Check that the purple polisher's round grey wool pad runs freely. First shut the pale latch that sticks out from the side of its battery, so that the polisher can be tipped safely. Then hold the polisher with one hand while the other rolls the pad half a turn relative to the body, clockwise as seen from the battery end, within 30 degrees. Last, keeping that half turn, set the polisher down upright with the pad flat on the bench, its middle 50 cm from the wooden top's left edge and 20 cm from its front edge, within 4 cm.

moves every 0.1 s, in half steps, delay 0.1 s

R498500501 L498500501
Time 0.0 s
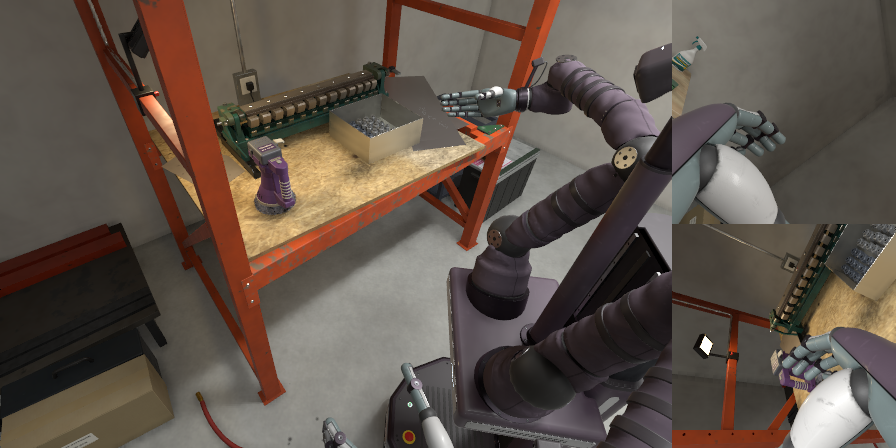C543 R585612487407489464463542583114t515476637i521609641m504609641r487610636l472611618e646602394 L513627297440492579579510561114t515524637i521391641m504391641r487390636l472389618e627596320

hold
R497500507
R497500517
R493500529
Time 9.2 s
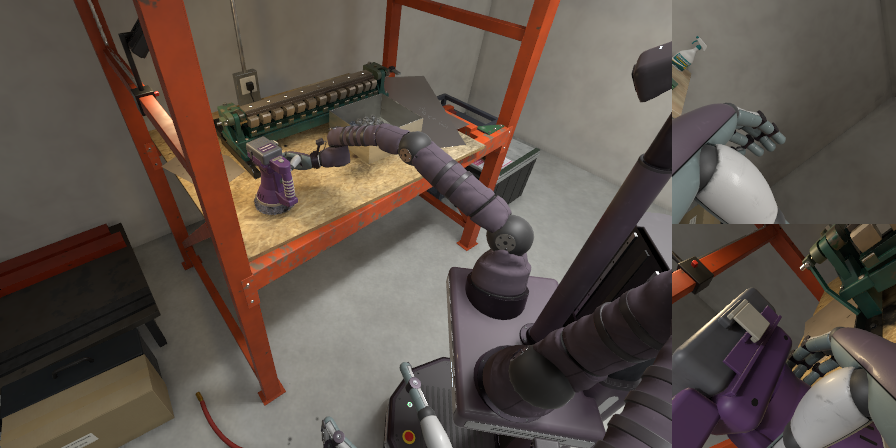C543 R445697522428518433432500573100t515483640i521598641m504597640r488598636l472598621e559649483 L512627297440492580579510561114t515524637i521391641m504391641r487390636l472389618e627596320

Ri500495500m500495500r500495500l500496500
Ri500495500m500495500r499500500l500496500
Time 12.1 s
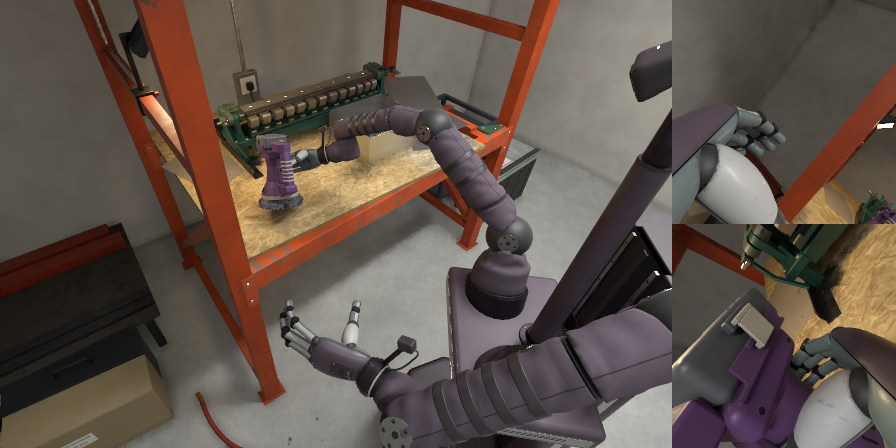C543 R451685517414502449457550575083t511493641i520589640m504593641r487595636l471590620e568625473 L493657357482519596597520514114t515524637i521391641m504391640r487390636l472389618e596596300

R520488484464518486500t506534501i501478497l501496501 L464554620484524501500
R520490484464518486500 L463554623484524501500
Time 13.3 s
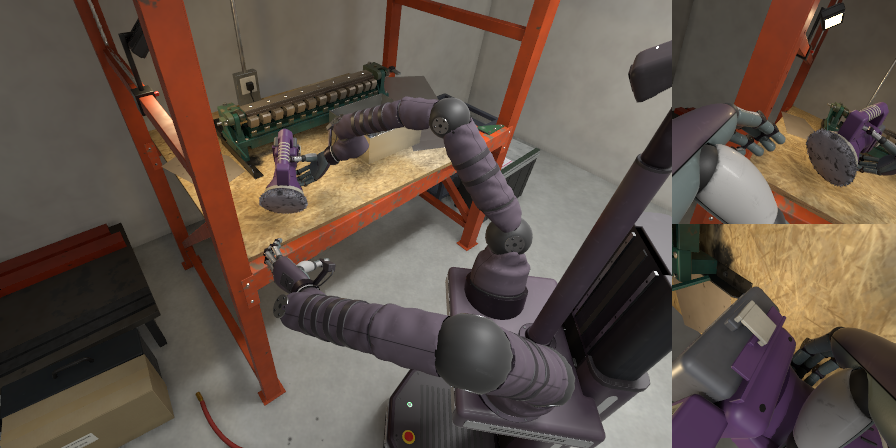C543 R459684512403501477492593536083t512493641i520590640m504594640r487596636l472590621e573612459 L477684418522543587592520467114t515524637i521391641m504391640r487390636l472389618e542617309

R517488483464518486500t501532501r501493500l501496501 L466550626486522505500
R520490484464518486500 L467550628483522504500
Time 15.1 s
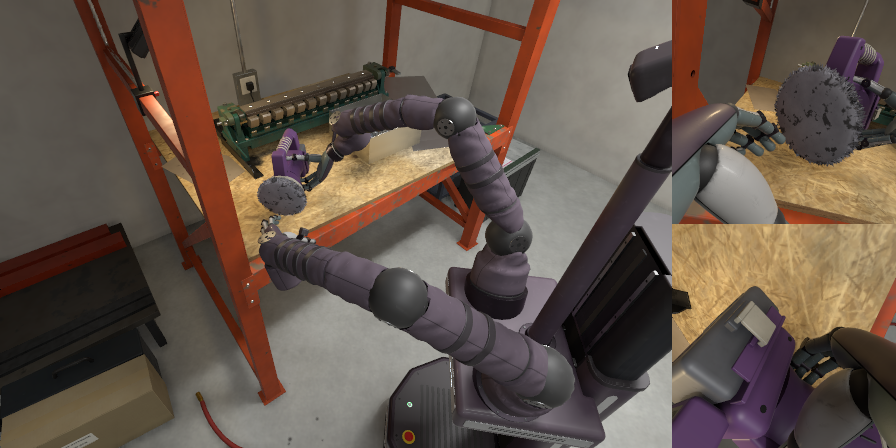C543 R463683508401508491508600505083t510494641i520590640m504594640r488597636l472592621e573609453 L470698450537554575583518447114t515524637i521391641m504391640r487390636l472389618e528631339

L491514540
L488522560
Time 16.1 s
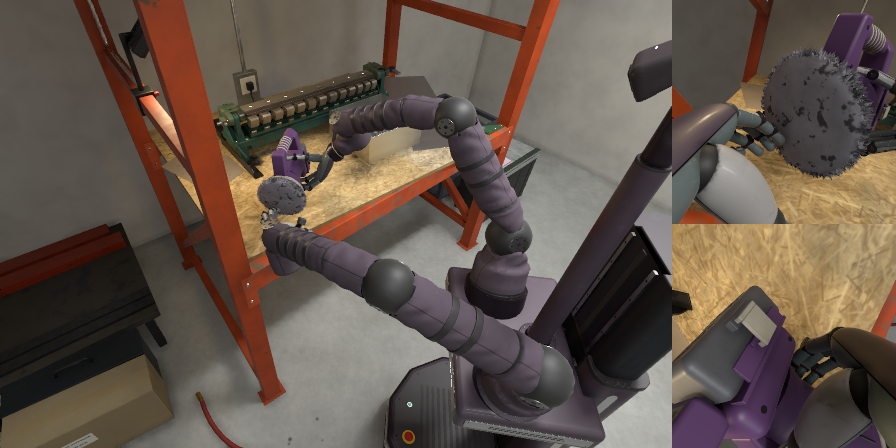C543 R463683509401508492508600505083t510494641i521590640m505594640r489597636l472592621e573609453 L467702464536555575583518447114t515524637i520391641m504391640r487390636l472389618e526638351

L540492494i502499500
L546484493
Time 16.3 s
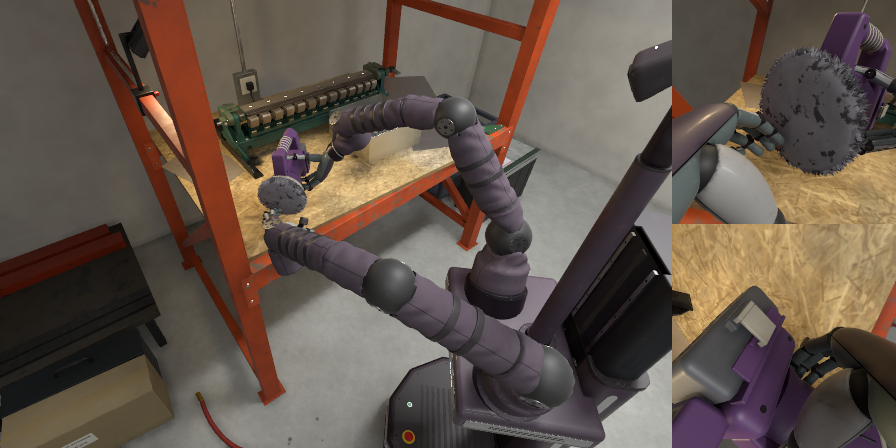C543 R464683509401508492508600505083t510494641i520590640m505594640r489597636l472592621e573609453 L470702464536555575583518447114t515524637i519392641m504391640r487390636l472389618e526636349

L548478491i503498500
L546466490
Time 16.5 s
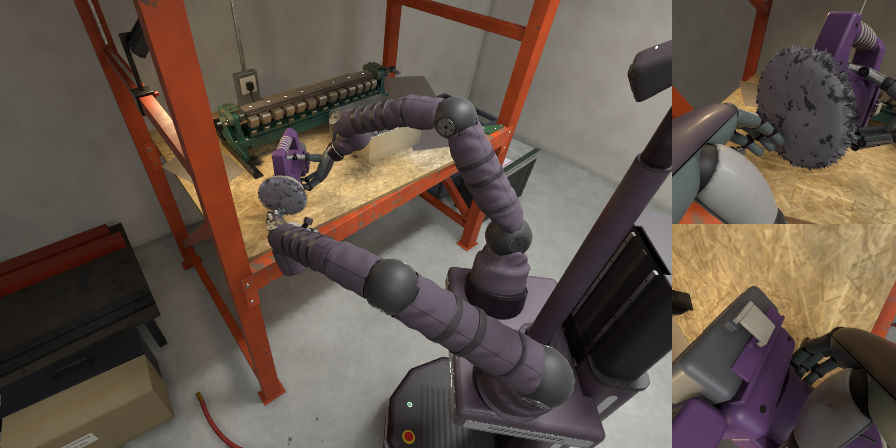C543 R463683509401508492508600505083t510494642i520590640m505594640r489597636l472592621e573609453 L473702464536555576583518448114t515525637i519392641m504391640r487390636l472389618e527634347

L544458489i503497500
Rt499530501i500476498l500497500 L536446492i503497499
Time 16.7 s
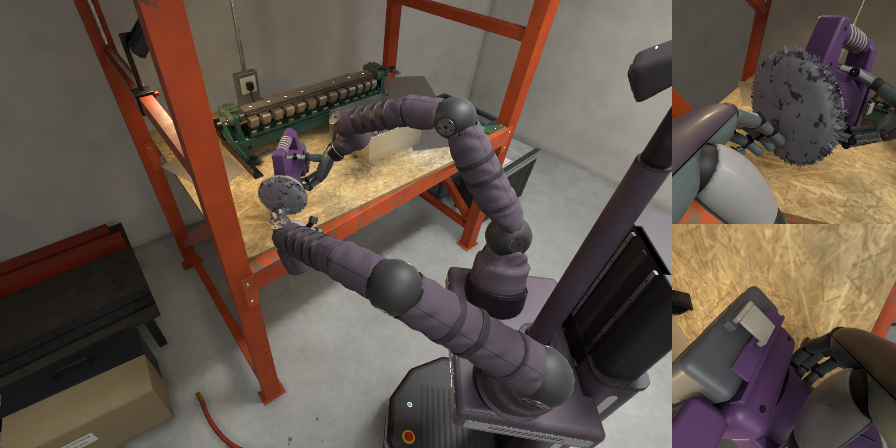C543 R463683509401508492508600505083t510494642i520590640m505594640r489597636l472592621e573609453 L476699463536555576583518448114t515525637i520392641m504391640r487390636l472389618e528631345

L527440493i503497499e530460501
L515438494
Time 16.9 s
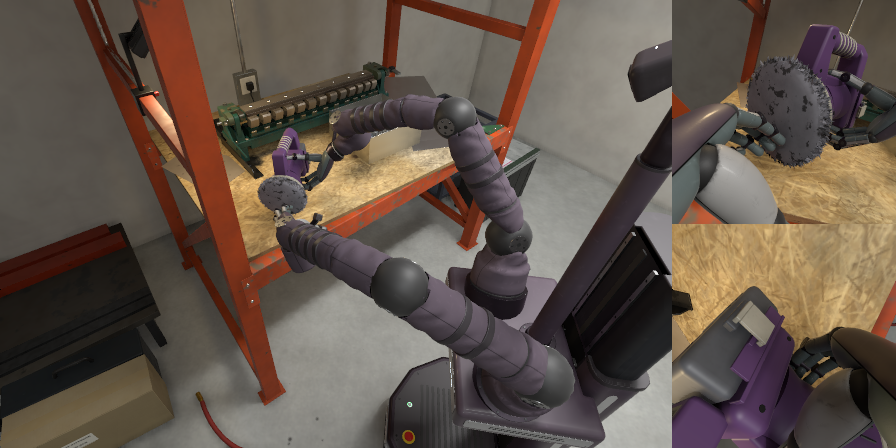C543 R463683509401508492508600505084t511494642i520590640m505594640r489597636l473591621e573609453 L479695462536555576583518448114t515525637i521392641m504391640r487390636l472389618e531628344

L504438495i503496499
Rt497530500l500496501 L491442497
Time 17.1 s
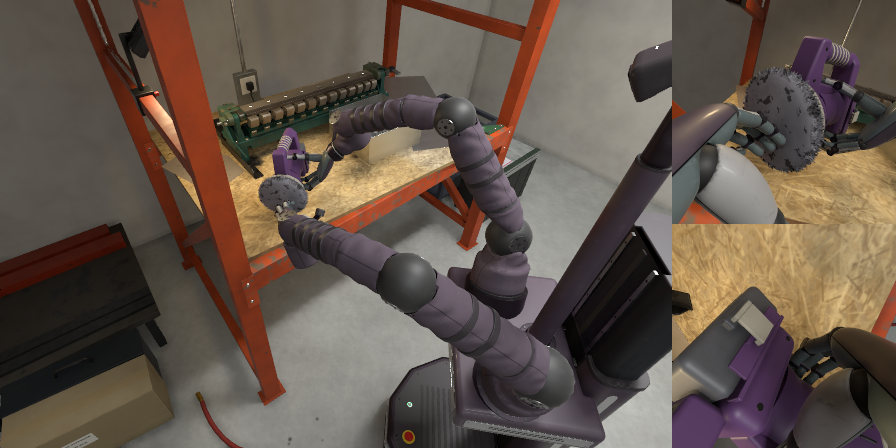C543 R464683509401508492508600505084t512494642i520590641m505594640r489597636l473591621e573609453 L479691462536555576583518448114t515525637i521392641m504391640r487390636l472389618e533625344

L482448498
L477456502i502497500
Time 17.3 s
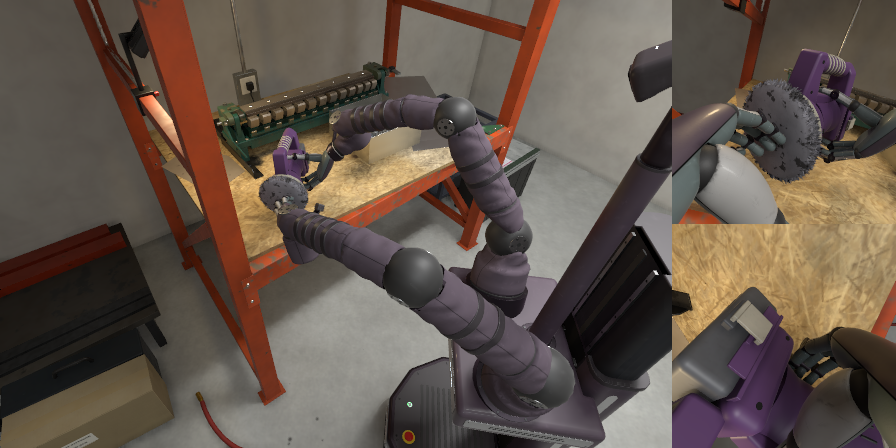C543 R464683509401508492508600505083t512494642i520591641m505594640r489597636l473591621e573609453 L478686461536555576583518448114t515525637i522391640m504391640r487390636l472389618e535623345

Rt495530500 L475466503
L475474503
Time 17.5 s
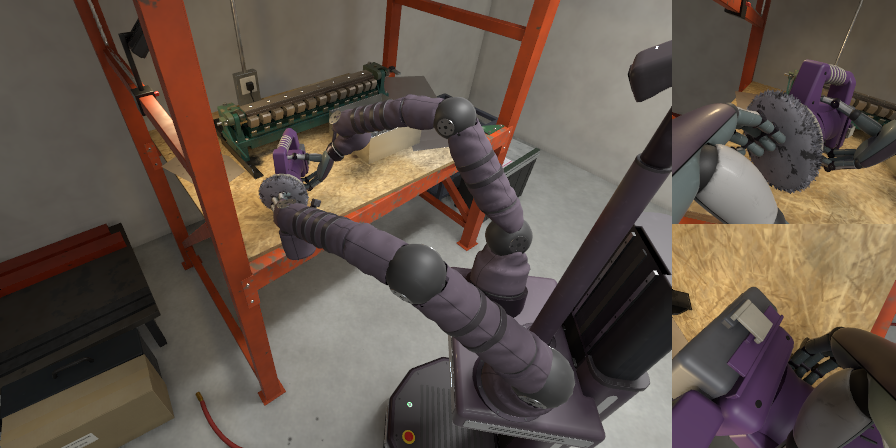C543 R464683509401508491508600504083t514494642i520591641m504594640r488596636l473591621e573609453 L476683461536555576583518447114t515525637i522390640m504391640r487390636l472389618e535623347

Rt493530500 L480480502i501498500
L487486502
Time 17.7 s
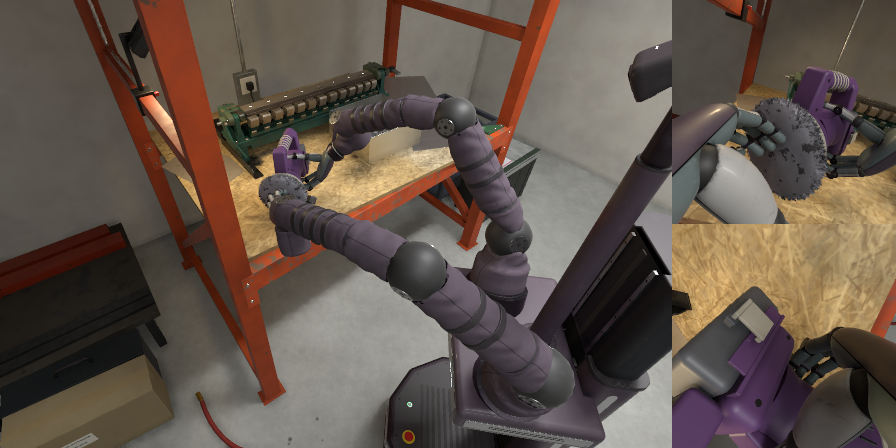C543 R464683509401508492508600504083t514494642i520591641m504594640r488596636l473591621e573609453 L473682462536555575583517447114t515525637i522390641m504391640r487390636l472389618e535624348

Rt491530500 L495490496
L499496481
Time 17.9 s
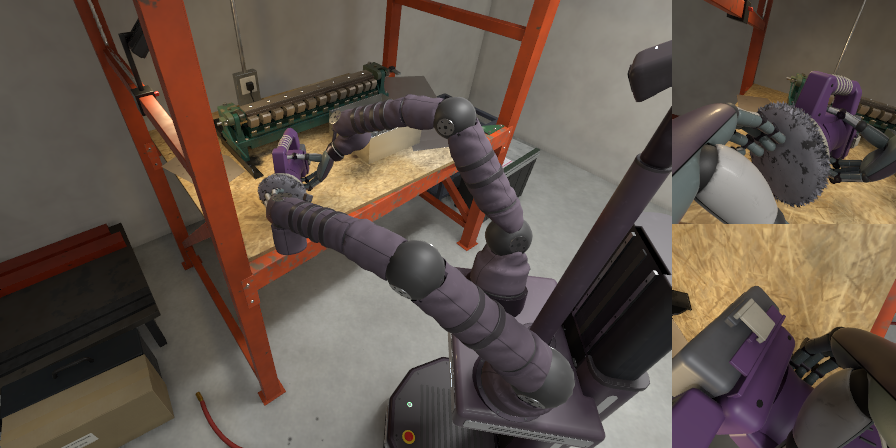C543 R463683509401508492508600504083t514494642i520591641m504594640r488596636l473590621e573609453 L472681462536555575583517447114t515524637i521390641m504391640r487390636l472389618e535624349

L498502462
L488524440i501499499
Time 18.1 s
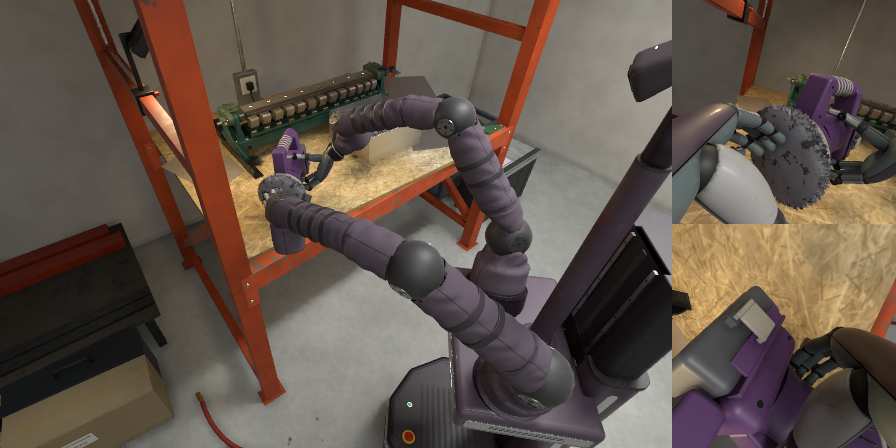C543 R463683509401508492508600504083t511494641i520591641m504594640r488597636l472591621e573609453 L472681461537555575583517447114t515524637i522389641m504391640r487390636l472389618e535624347

L478546423i500501500
L472564414i499502500
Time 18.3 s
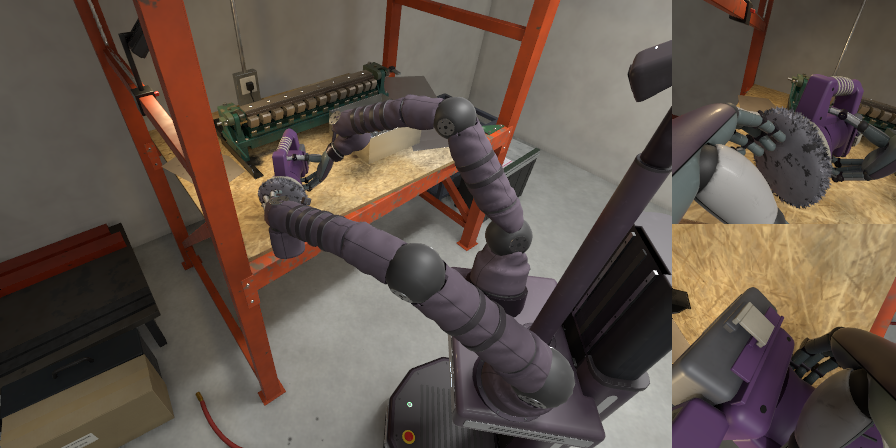C543 R463683508401508491508600505083t508494641i520590641m504594640r488597636l472592621e573609452 L471682456536555575583518447114t515524637i522388640m504391640r487390636l472389618e533624343

L471566416
Rt498529501l500496501 L481548438i499501500
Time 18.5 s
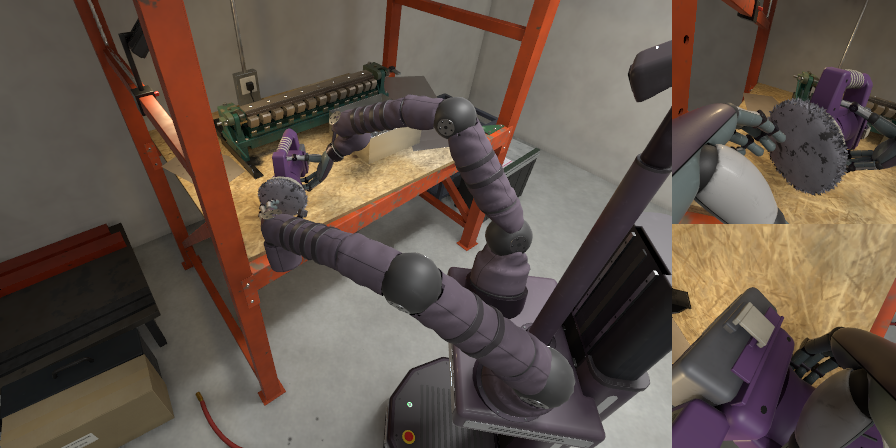C543 R463683508401508491508600505083t508494641i520590641m504594640r488597636l472592621e573609452 L468688449536555575583518447114t515524637i522390640m504391640r487390636l472389618e531627339

hold
L500506486
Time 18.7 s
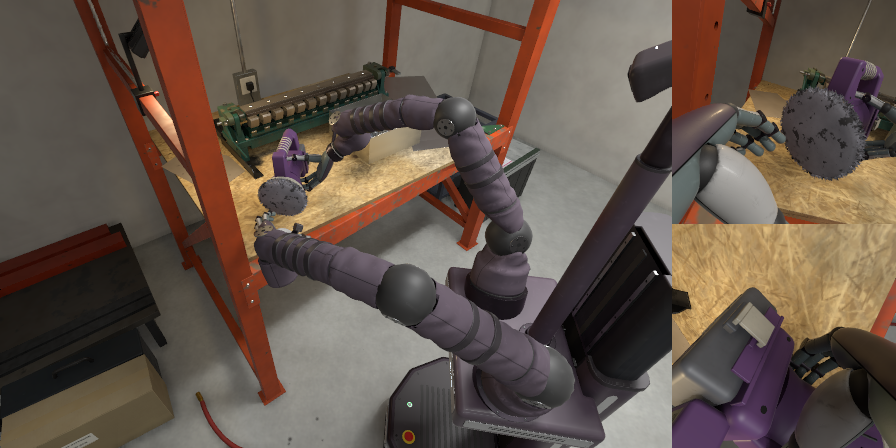C543 R463683508401508491508600505083t508494641i520590641m504594640r488597636l472592621e573609453 L466692444537555575583518447114t515524637i521390640m504391640r487390636l472389618e529628337

hold
Rt499529501
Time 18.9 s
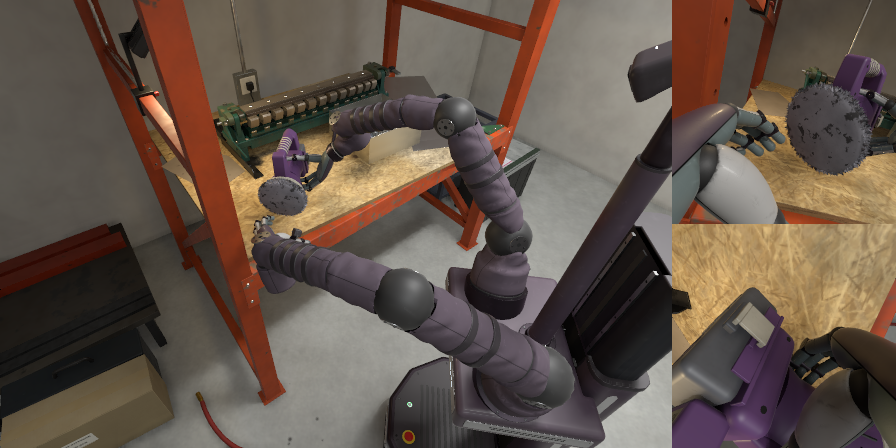C543 R463683509401508491508600505083t508494641i520590641m504594640r488597636l472592621e573609453 L466693443537555575583518447114t515524637i521390640m504391640r487390636l472389618e529628337

hold
R509492506509502499500
R520490525523506494500t500529501
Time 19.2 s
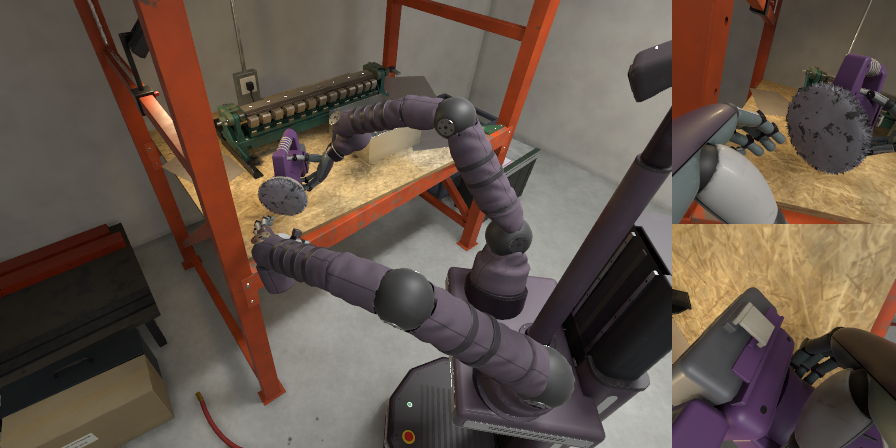C543 R463683509401508492508600505083t509494641i520590641m504594640r488597636l472592621e573609452 L466693443537555575583518447114t515524637i521390640m504391640r487390636l472389618e529628337

R531490542536508489500
R537488550543508488500
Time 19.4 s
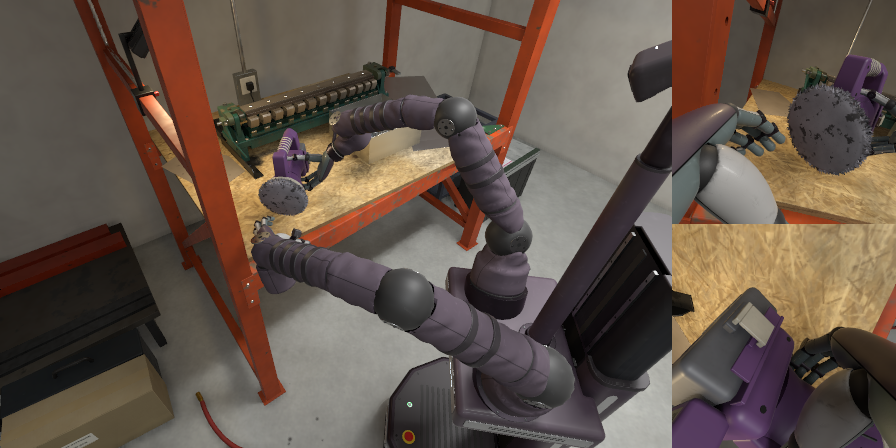C543 R465684511401510494510599511083t509494641i520590641m504594640r488597636l472592621e573608451 L466693443537555575583518447114t515524637i521390640m504391640r487390636l472389618e529628337

R538490551546508485500 L502498496
R538490551546510485500
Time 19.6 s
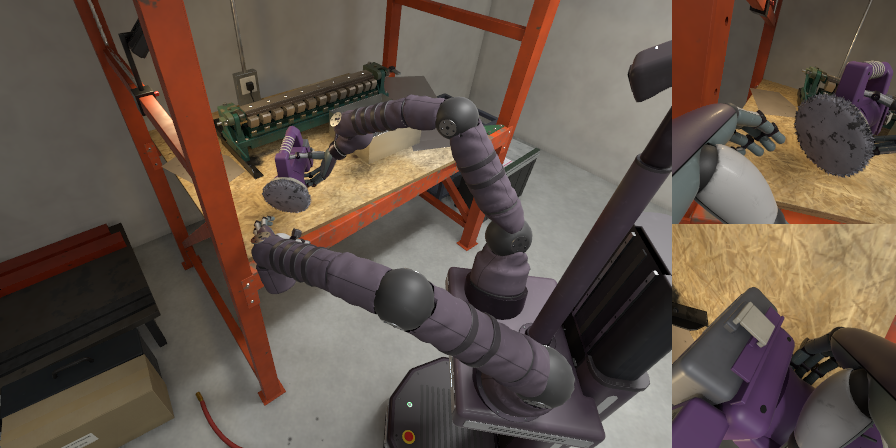C543 R468684516401515497514596523083t509494641i520590641m504594640r488597636l472592621e574607449 L466693443537555575583518447114t515524637i521390640m504391640r487390636l472389618e529628337

R540490550547510484500
R539490549549510486500t501529501l499496501
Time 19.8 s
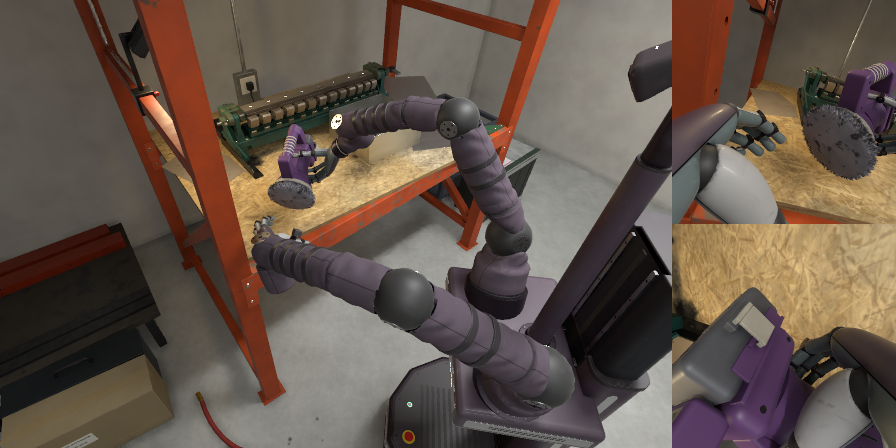C543 R471684520402519502519592535083t508494641i520590641m504594640r488597636l472592621e573607446 L466693443537555575583518447114t515524637i521390640m504391640r487390636l472389618e529628337

R539490549549510486500
R536490548547510487500
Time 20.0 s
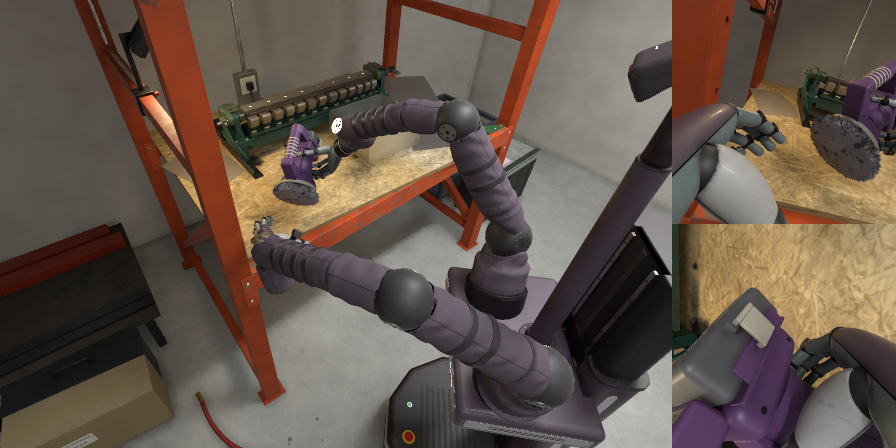C543 R474684525403523507523585546083t508494641i520590641m504594640r488597636l472592621e571607442 L466693443537555575583518447114t515524637i521390640m504391640r487390636l472389618e529628337

R536492548546510485500t503529501r500493500
R536492548546510485500
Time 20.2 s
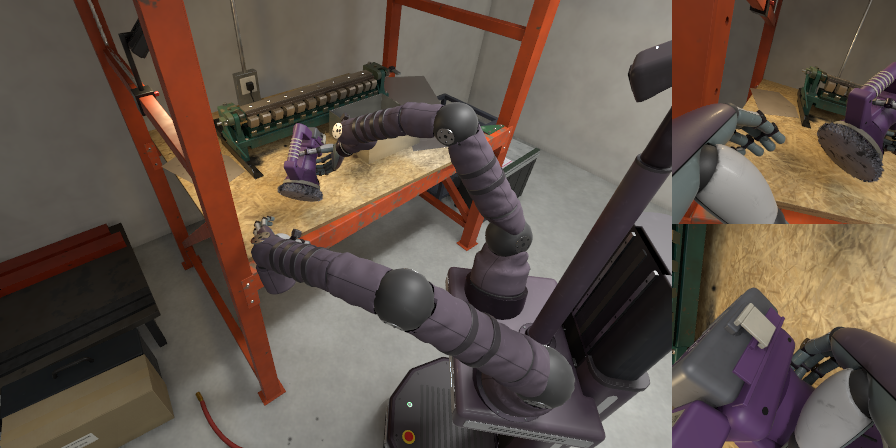C543 R476684529404525513528578556083t507494641i520590641m504594640r488597636l471592621e569608439 L466693443537555575583518447114t515524637i521390640m504391640r487390636l472389618e529628337

R536492548549510486500
R536492548549510486500t505530501i501477497l501497500
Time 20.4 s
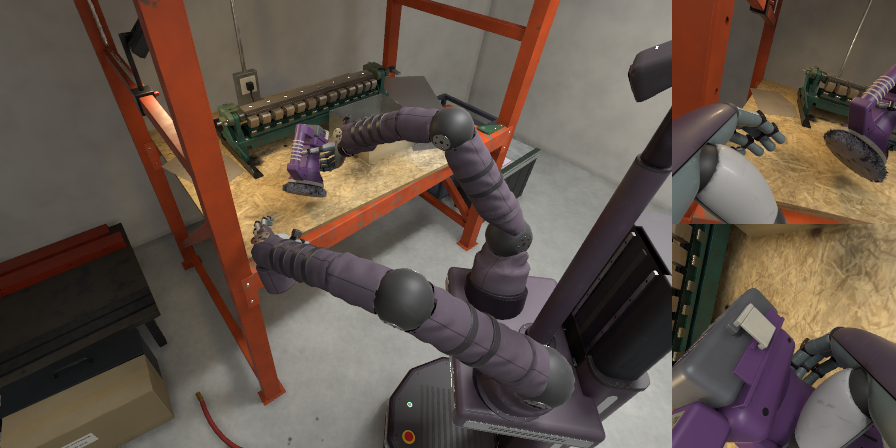C543 R479684534406527518533568565083t507494641i520590641m504594641r488597636l471592621e565610436 L466693443537555575583518447114t515524637i521390640m504391640r487390636l472389618e529628337

R537492547547510487500
R539492549547510487500t507530502i501478497m500486498r500493500
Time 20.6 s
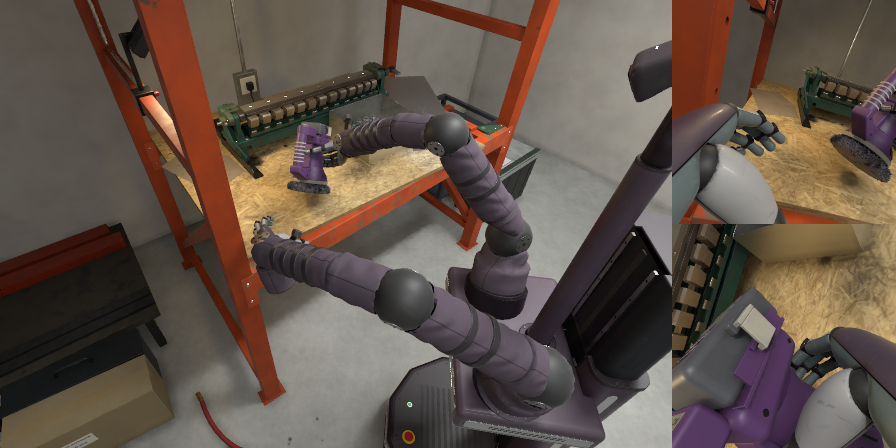C543 R482684538407528525537557573083t507493641i520589641m504594641r488597636l472592621e562612434 L466693443537555575583518447114t515524637i521390640m504391640r487390636l472389618e529628337

R539492549546510485500l500496501
R540492550547510484500
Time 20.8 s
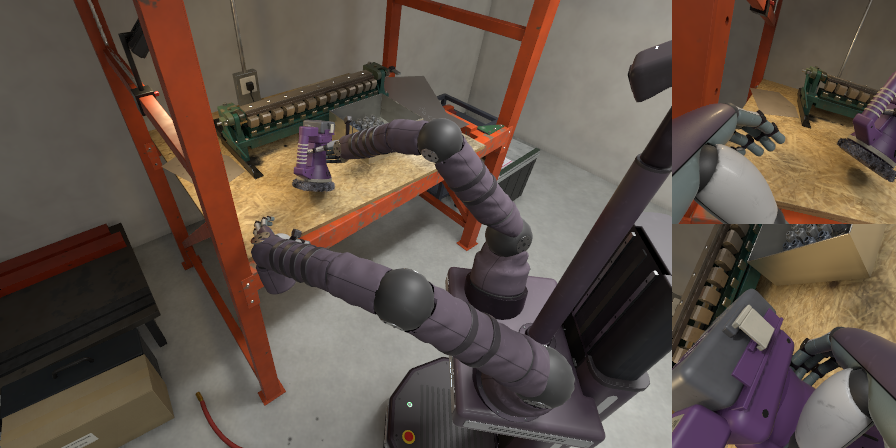C543 R485684543409528531541546579083t507493641i520589641m504593641r488597636l472592621e558615432 L466693443537555575583518447114t515524637i521390640m504391640r487390636l472389618e529628337

R538494551549510486500t508531502
R538498551547510487500
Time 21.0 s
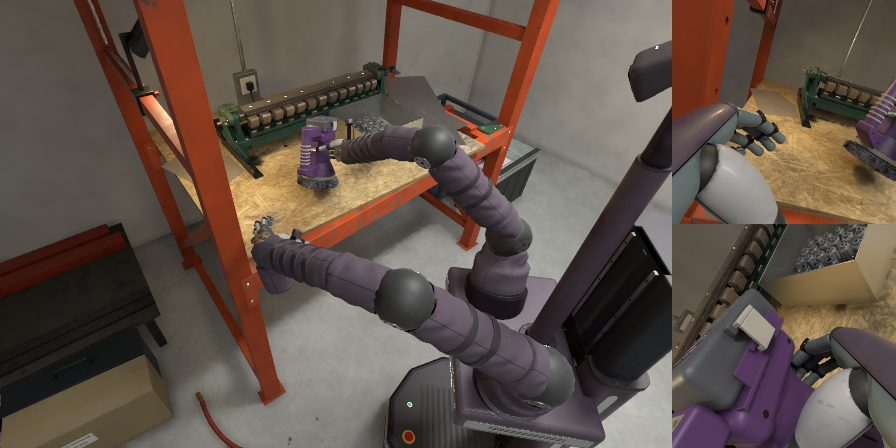C543 R488685547411528537545533583083t507492641i520588641m504593641r488596636l472591621e554619431 L466693443537555575583518447114t515524637i521390640m504391640r487390636l472389618e529628337

R537512547543510488500t509532502i501480498m500488499r500493500
R532532539535508491500
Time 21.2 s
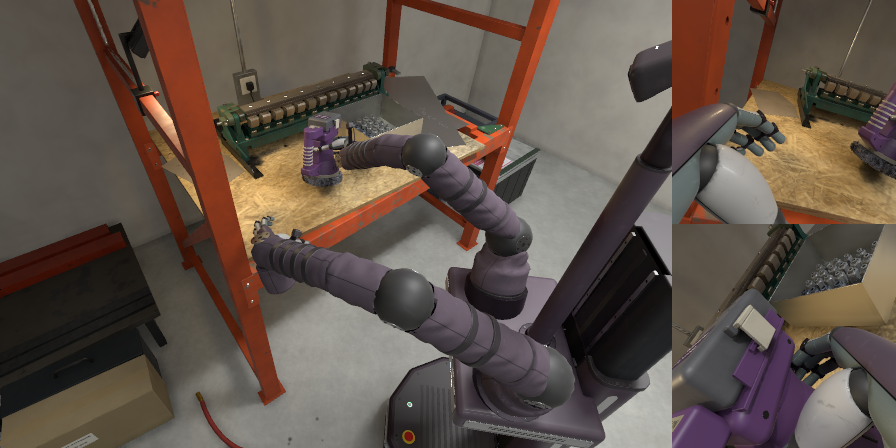C543 R490685552413526542548520585083t507492641i520588641m504593641r488596636l472591621e549624431 L466693443537555575583518447114t515524637i521390640m504391640r487390636l472389618e529628337

R523544526524506493500
R514546513t509532502m500488498l500498500
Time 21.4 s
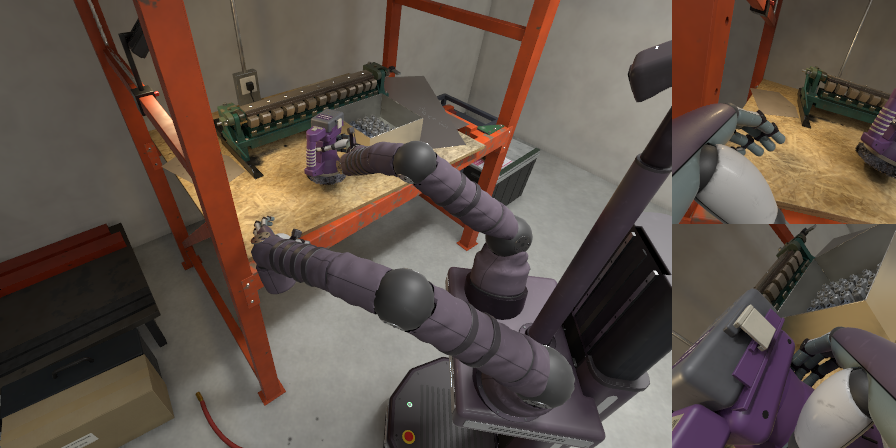C543 R493688556415525547550511586083t508492641i520588641m504592641r488595636l472591621e545629432 L466693443537555575583518447114t515524637i521390640m504391640r487390636l472389618e529628337

R507538503
R505528497
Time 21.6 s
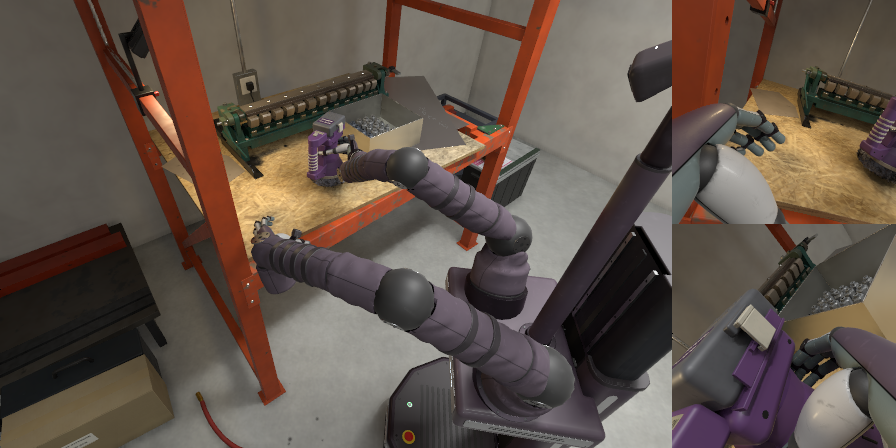C543 R494693557416524548551507586083t508492641i520588641m504592641r488595636l471591621e543632433 L466693443537555575583518447114t515524637i521390640m504391640r487390636l472389618e529628337

R505518497
hold
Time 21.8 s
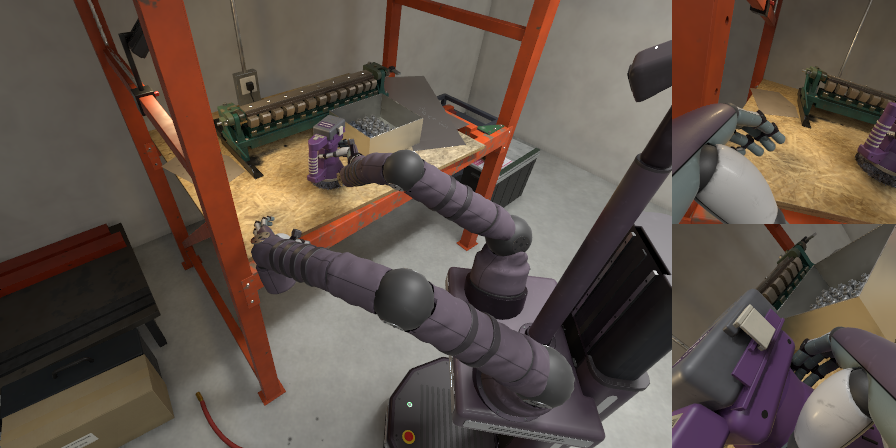C543 R494695557416524549551506586083t509492641i520588641m504592641r488595636l471590621e543633434 L466693443537555575583518447114t515524637i521390640m504391640r487390636l472389618e529628337

L502498499
hold
